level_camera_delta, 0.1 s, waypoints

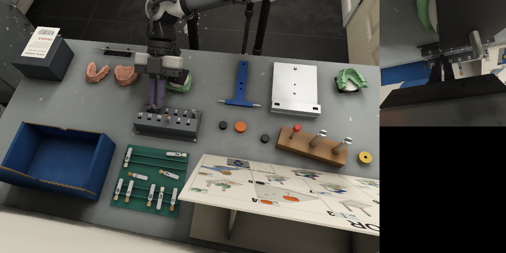R -135 562 331, -15 62 -77, 98 1 -19, 8. Base. Camera 609, -8 90 42, 100 9 0

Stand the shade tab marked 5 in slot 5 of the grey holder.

R500503500501500500492 B499500500
